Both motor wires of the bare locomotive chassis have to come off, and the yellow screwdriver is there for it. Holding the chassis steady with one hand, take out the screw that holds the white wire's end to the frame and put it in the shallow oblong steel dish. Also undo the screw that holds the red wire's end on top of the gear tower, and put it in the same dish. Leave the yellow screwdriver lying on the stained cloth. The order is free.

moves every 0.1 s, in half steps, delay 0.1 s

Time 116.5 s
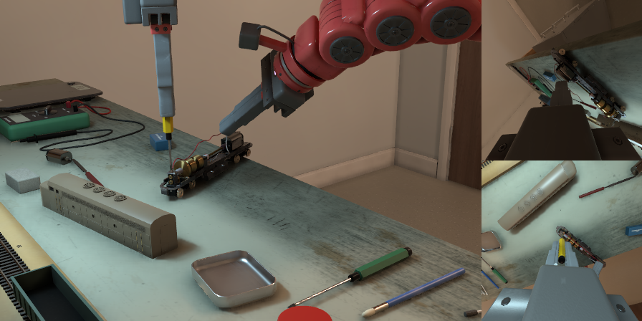C519 R477548427500600500491500600010e508461461 L493563458438562548501561421000e585520420

hold
hold
hold
hold
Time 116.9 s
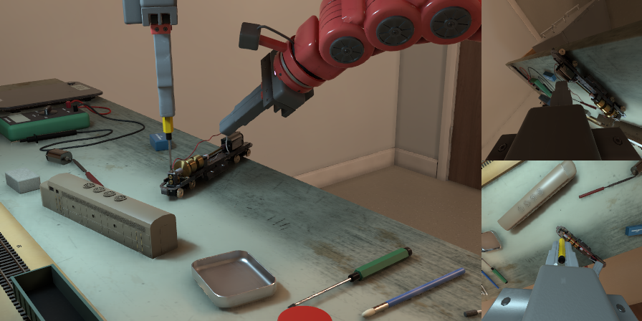C519 R477548427500600500491500600010e508461461 L493563458438562548501561421000e585520420

R503498500
R503496500
hold
hold
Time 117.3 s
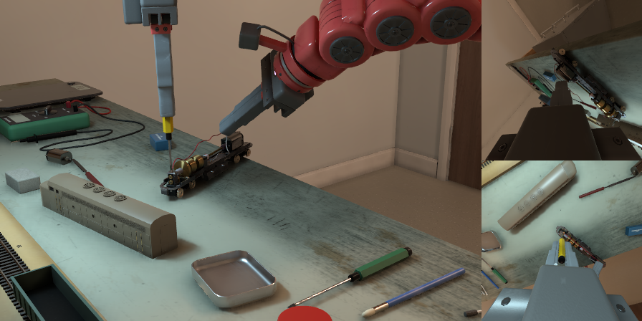C519 R477548427500600500491500600010e508461461 L493563458438562548501561421000e585520420

hold
hold
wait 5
R503500500
hold
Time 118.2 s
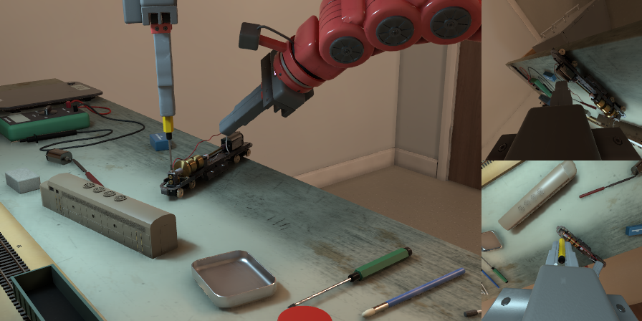C519 R477548427500600500491500600010e508461462 L493563458438562548501561421000e585520420

hold
R502500501
R502502501
hold
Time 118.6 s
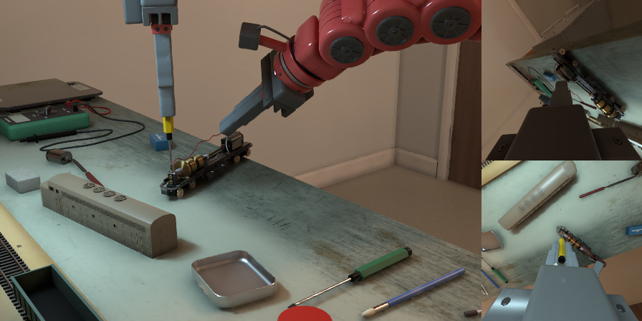C519 R477548427500600500491500600010e508461462 L493563458438562548501561421000e585520420

hold
hold
R501498498
R501496498
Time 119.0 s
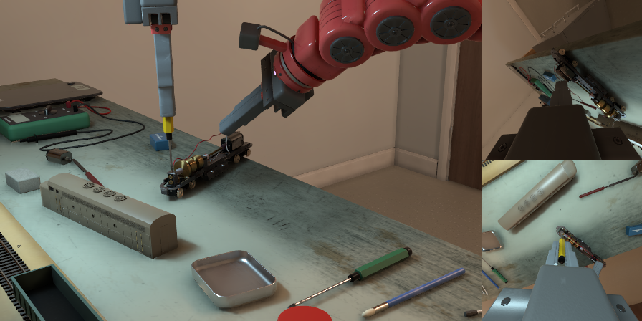C519 R477548427500600500491500600010e508461462 L493563458438562548501561421000e585520420

hold
hold
hold
hold
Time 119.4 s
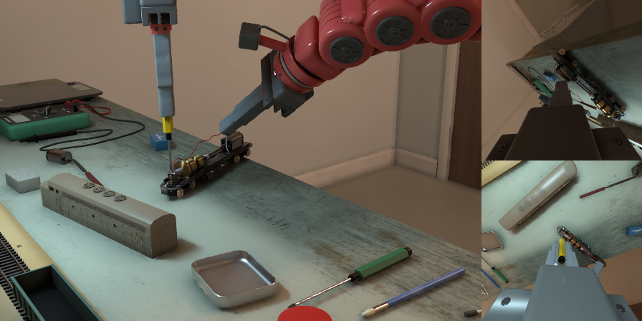C519 R477548427500600500491500600010e508461461 L493563458438562548501561421000e585520420

hold
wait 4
R503500500
hold
hold
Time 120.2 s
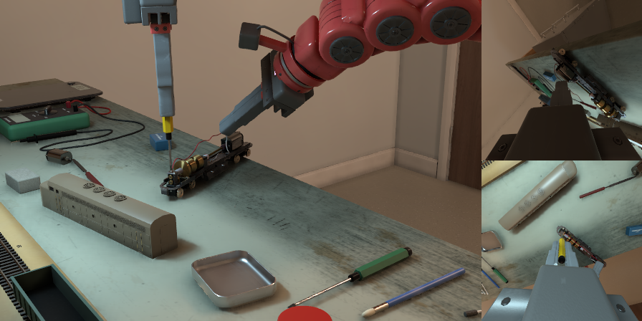C519 R477548427500600500491500600010e508461461 L493563458438562548501561421000e585520420

R502500501
R502502501
hold
hold
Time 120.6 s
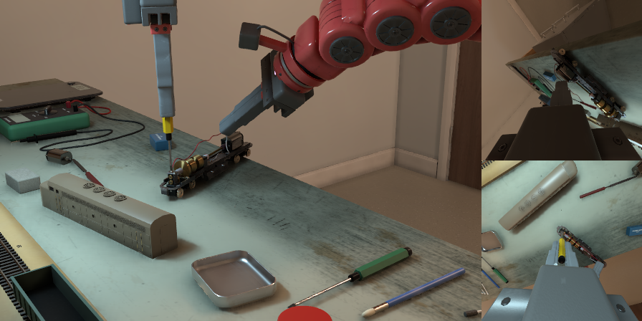C519 R477548427500600500491500600010e508462461 L493563458438562548501561421000e585520420

hold
R502498501
R502496501
hold
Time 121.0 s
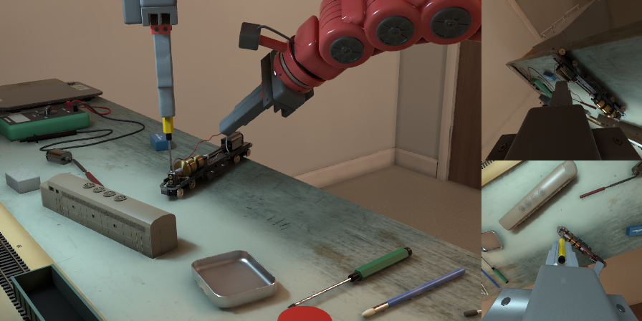C519 R477548427500600500491500600010e508462461 L493563458438562548501561421000e585520420

hold
R503496502
hold
R502498501
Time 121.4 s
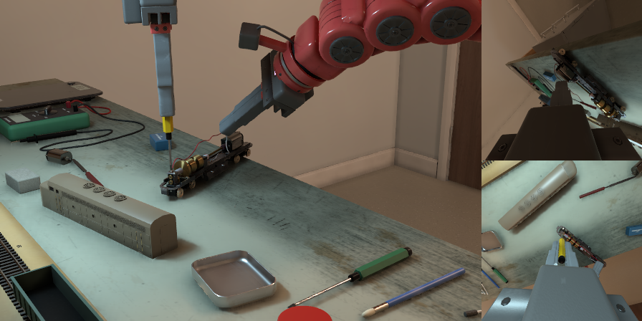C519 R477548427500600500491500600010e508461462 L493563458438562548501561421000e585520420

hold
hold
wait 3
R503500500
hold
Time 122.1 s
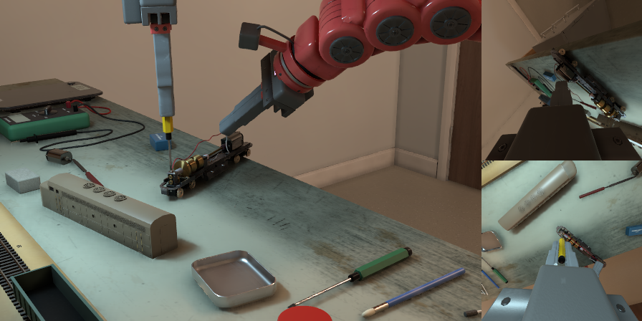C519 R477548427500600500491500600010e508461462 L493563458438562548501561421000e585520420

hold
R503502500
hold
hold
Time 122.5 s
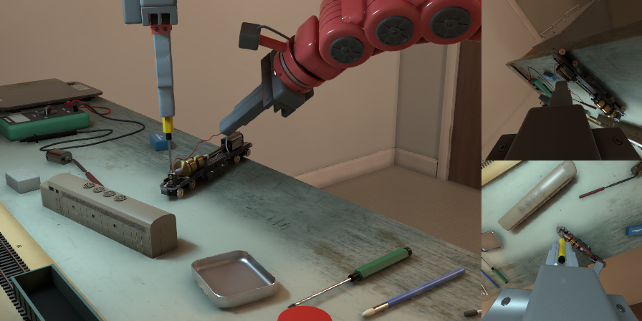C519 R477548427500600500491500600010e508461461 L493563458438562548501561421000e585520420

hold
hold
R502500501500496500500
R502500501500472500500
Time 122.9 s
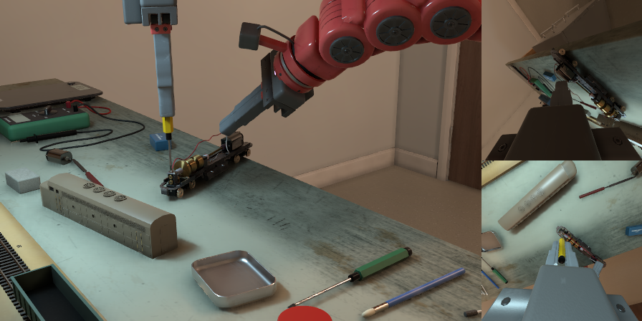C519 R477548427500600500491500600010e508461461 L493563458438562548501561421000e585520420

R502500501500444500500
R503500500500422500500
R503500500500412500500
R503500500498408499500
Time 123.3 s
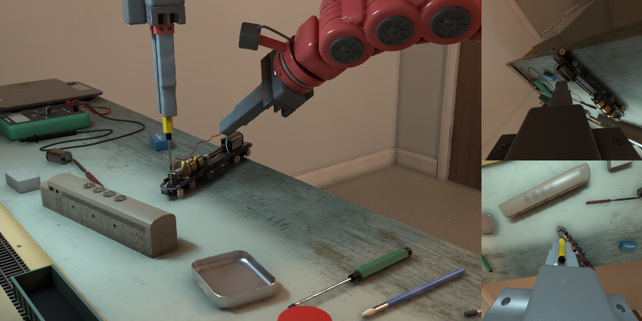C519 R477548427500600501462499592010e508461461 L493563458438562548501561421000e585520420

R503500500498406499500
R502500501498406499500
R503500502500410500500
R503500502500436500500
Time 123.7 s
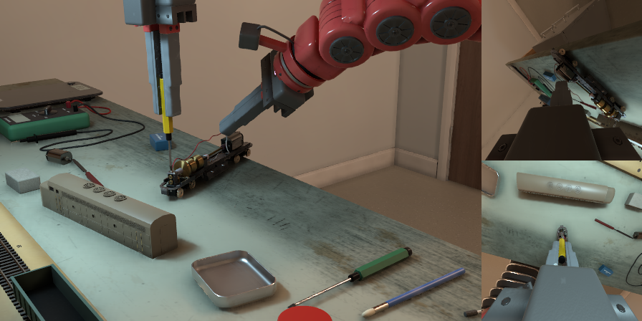C519 R477548427500600500421500561010e507460461 L493563458438562548501561421000e585520420

hold
R503500502500486500500
hold
hold
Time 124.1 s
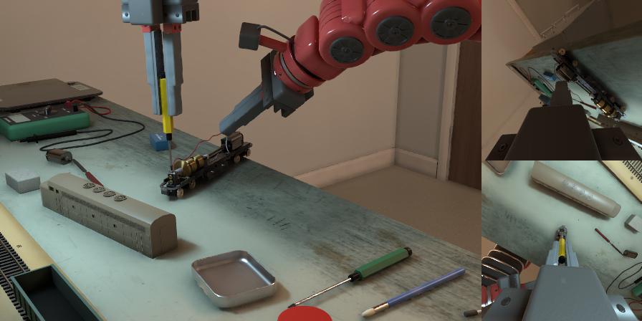C519 R477548427500600500409500542010e507460461 L493563458438562548501561421000e585520420

hold
hold
R502500501502472501500
R502500501502442501500
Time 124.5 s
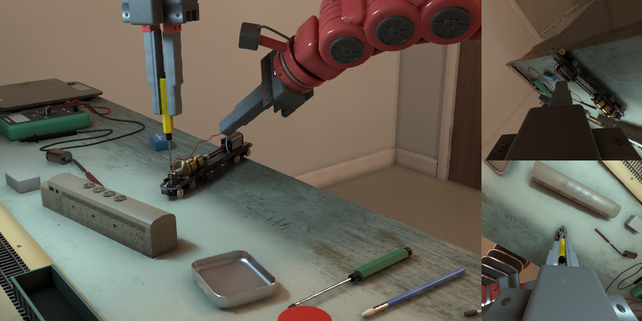C519 R477548427500600500409500541010e507459461 L493563458438562548501561421000e585520420

R502500501500420500500
R503500500500412500500
R504500501500408500500
R504500501500408500500
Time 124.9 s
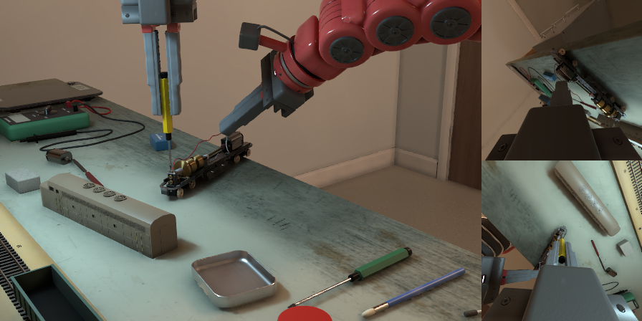C519 R477548427500600500400500500010e507459461 L493563458438562548501561421000e585520420

R504500501500406500500
R502500501500412500500
R502500501500436500500
R502500501500464500500
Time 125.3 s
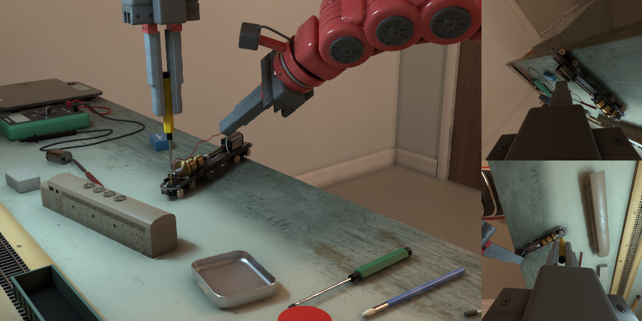C519 R477548427500600500413500451010e507459461 L493563458438562548501561421000e585520420

hold
hold
hold
hold
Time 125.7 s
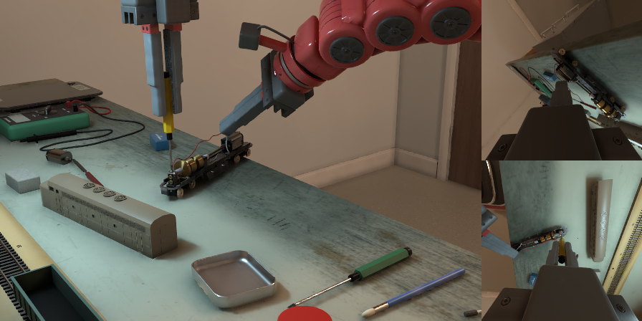C519 R477548427500600499418500442010e507459461 L493563458438562548501561421000e585520420

R503500500502472501500
R503500500502442501500
R503500500502420501500
R502500501500412500500
